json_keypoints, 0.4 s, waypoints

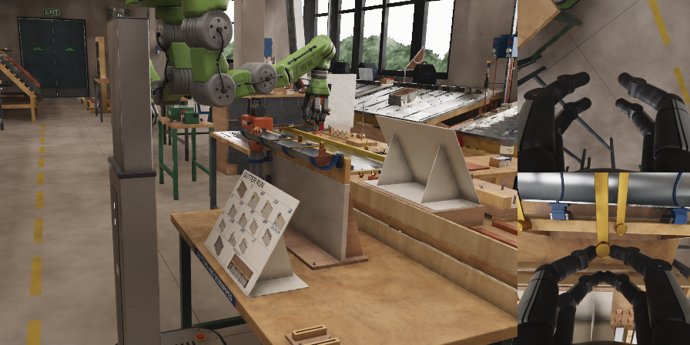R 523 -45 430, -7 3 -100, -6 100 3, 10, tips 18 -13 146, 18 13 146, -18 5 145, -18 -5 145. L 32 591 352, -1 0 -100, -82 57 0, 33, tips 19 24 146, 18 -25 147, -18 -24 147, -18 24 147. Base. Camera -347 -1621 647, 38 90 -22, 92 -38 2
{"right": {"points": [531.0, -47.9, 549.5, 523.8, -59.7, 429.4, 521.9, -29.8, 430.3], "thumb": [18.3, -13.1, 146.0], "index": [18.4, 12.8, 145.6], "middle": [-18.4, 4.7, 145.1], "ring": [-18.4, -4.9, 145.2]}, "left": {"points": [32.7, 590.9, 471.6, 10.3, 605.8, 351.6, 53.8, 575.4, 351.5], "thumb": [18.7, 24.3, 146.4], "index": [18.4, -24.8, 146.7], "middle": [-18.4, -24.1, 146.6], "ring": [-18.4, 24.0, 146.7]}, "base": [0.0, 0.0, 0.000]}

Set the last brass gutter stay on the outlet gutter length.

{"right": {"points": [526.0, 53.7, 545.2, 515.3, 45.3, 425.5, 514.1, 65.3, 425.9], "thumb": [18.3, 18.4, 126.5], "index": [19.4, -30.2, 114.1], "middle": [-18.4, -35.3, 112.5], "ring": [-18.4, 35.6, 111.7]}, "left": {"points": [32.5, 590.5, 471.6, 10.1, 605.6, 351.7, 53.8, 575.1, 351.5], "thumb": [18.9, 24.0, 146.1], "index": [18.4, -25.6, 146.7], "middle": [-18.4, -23.3, 146.0], "ring": [-18.4, 23.7, 146.7]}, "base": [0.0, -0.1, 0.000]}
